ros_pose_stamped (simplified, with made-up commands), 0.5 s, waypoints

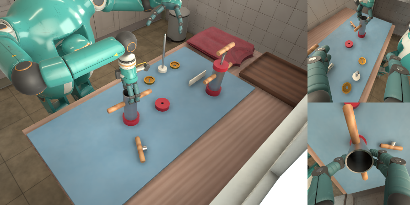R 468 -43 1023, 3 -1 -100, 88 -48 3, 46, tips 0 -32 145, 12 31 146, -12 31 146. L 403 292 1148, 22 -78 -59, -96 -28 1, 126, tips 0 75 145, 12 -74 147, -12 -74 147. Base. Camera 893 -536 1683, -36 57 -73, 82 57 4
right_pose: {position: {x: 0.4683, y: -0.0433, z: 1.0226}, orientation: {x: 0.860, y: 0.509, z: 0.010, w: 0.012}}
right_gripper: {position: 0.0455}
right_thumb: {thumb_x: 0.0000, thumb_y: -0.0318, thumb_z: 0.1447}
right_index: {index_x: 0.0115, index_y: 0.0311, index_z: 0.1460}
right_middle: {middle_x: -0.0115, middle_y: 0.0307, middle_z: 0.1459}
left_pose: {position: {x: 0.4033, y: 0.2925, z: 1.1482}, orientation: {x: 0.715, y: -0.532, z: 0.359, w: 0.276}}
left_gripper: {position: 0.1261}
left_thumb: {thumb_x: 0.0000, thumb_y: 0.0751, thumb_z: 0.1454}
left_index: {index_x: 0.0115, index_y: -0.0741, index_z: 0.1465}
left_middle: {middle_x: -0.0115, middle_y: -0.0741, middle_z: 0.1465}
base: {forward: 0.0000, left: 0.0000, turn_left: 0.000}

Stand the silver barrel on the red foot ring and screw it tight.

right_pose: {position: {x: 0.4694, y: -0.0422, z: 1.0152}, orientation: {x: 0.999, y: -0.040, z: 0.006, w: 0.020}}
right_gripper: {position: 0.0316}
right_thumb: {thumb_x: 0.0000, thumb_y: 0.0022, thumb_z: 0.1312}
right_index: {index_x: 0.0115, index_y: 0.0031, index_z: 0.1378}
right_middle: {middle_x: -0.0115, middle_y: 0.0037, middle_z: 0.1376}
left_pose: {position: {x: 0.4041, y: 0.2923, z: 1.1479}, orientation: {x: 0.714, y: -0.534, z: 0.362, w: 0.272}}
base: {forward: -0.0002, left: 0.0000, turn_left: 0.000}
